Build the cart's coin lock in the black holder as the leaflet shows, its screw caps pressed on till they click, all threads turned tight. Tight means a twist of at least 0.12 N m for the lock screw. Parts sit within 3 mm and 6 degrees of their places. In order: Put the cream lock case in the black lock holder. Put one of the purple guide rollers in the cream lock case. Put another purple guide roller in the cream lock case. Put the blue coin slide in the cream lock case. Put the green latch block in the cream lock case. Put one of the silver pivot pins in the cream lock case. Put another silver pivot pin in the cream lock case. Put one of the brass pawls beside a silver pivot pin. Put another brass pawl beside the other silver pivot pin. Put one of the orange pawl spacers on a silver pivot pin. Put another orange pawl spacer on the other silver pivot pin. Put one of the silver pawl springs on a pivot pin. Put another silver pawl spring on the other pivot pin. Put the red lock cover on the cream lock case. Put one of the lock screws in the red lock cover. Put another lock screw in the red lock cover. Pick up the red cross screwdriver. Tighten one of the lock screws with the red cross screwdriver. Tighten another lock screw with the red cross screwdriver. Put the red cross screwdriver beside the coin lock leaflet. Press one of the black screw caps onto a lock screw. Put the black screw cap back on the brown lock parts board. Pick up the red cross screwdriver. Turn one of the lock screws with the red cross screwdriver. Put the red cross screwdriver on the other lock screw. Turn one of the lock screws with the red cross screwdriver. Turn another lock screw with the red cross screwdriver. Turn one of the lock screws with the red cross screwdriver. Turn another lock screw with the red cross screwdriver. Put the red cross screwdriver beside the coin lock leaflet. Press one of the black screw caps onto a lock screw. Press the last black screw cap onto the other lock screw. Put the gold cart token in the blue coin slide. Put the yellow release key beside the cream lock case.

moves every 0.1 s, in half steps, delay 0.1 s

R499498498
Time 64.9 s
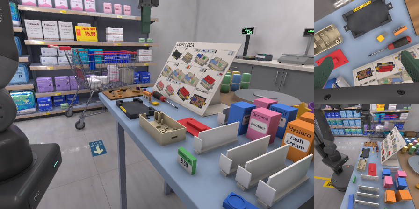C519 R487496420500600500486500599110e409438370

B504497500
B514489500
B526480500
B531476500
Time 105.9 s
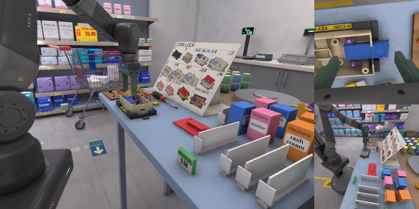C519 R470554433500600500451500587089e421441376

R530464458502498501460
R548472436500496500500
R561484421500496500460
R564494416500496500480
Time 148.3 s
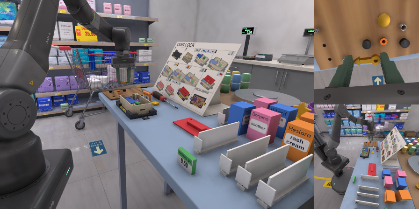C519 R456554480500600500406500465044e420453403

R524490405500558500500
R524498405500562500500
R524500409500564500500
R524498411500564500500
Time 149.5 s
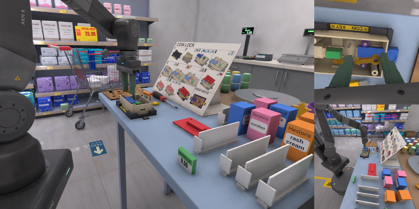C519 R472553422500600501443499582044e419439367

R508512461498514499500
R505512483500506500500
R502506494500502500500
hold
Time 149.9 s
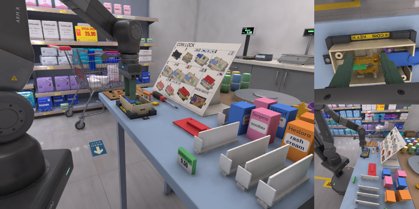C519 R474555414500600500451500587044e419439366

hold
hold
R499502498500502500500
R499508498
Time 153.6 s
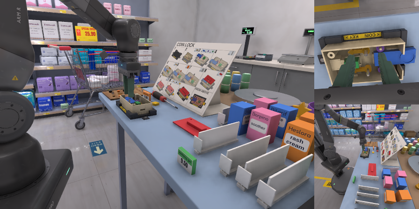C519 R470553422500600500453501588026e419439369

R460498587
R460500589502498501500
R460502589
R461506583
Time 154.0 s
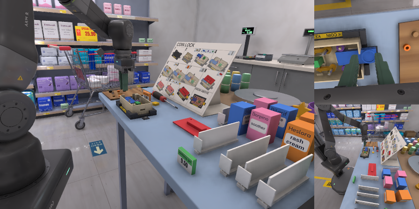C519 R462553441501600500452501588026e418442380

R466510574
R478516550
R489520526
R495514509
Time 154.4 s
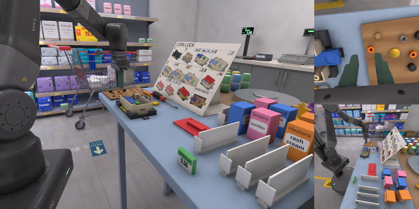C519 R456556455500600500452501588026e418445388

R498504501
hold
hold
R501510498
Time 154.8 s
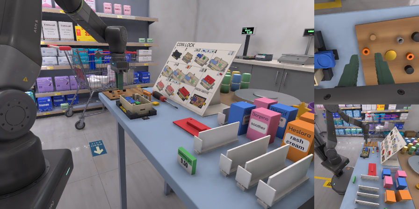C519 R455557456500600500452500588026e418445389

R502522499
R502532499
R501536496
R501532498
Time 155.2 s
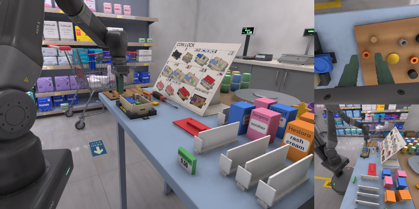C519 R455563456500600500452500588026e419447392

R501522498
R499510498
R499502498
hold
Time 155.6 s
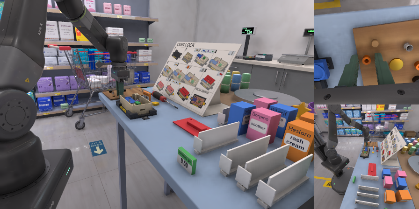C519 R455566456500600500452500588026e420448394

hold
R501498498500500500474
hold
hold
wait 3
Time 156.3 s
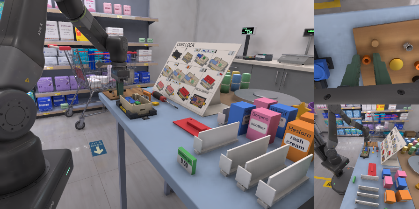C519 R456566456500600500452500588013e420448394

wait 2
R501488498
R501468496
R508450486
R520442472
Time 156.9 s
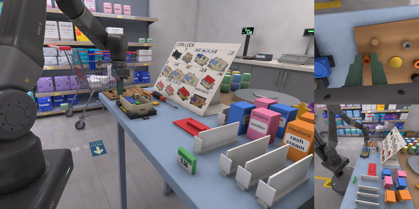C519 R456562455500600500452500588013e419446390

R538448452
R556466430
R568484417
R571496412
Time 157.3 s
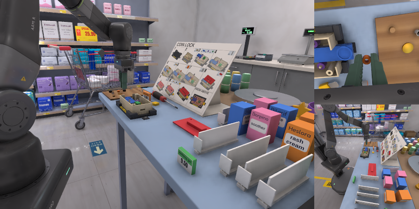C519 R465553444500600500452500588013e421442380

R569500415
R563504420
R548506438
R529512462
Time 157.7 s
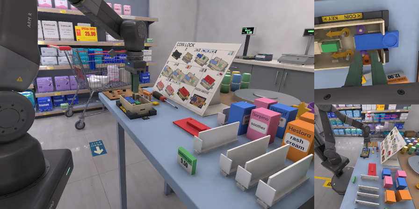C519 R479553427500600500452500588013e425441374

R513512483
hold
hold
hold
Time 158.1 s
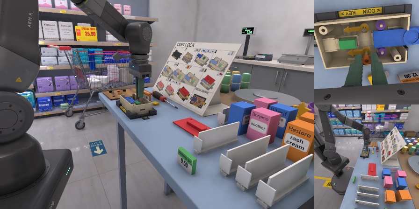C519 R482555423500600500452500588013e426442374

R501502498
R501508498
R501512498
R499512498
hold
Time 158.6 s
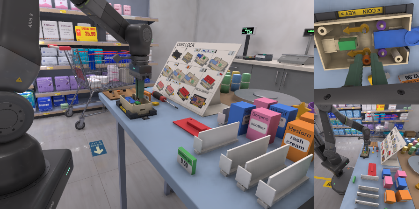C519 R482557423500600500452500588013e427442375

hold
hold
R501506498
R501514498
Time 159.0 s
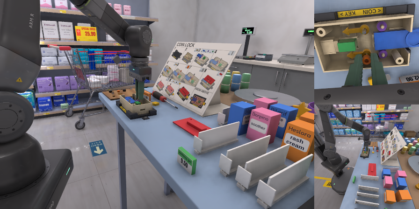C519 R482558423500600500452500588013e427442376

R501518498
R498516499
hold
R499502498
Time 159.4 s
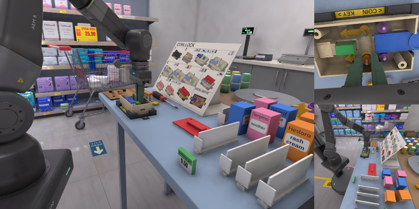C519 R482562423500600500452500588013e428443377

hold
hold
R501500498500500500510
R501498498500500500505
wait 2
R498500499
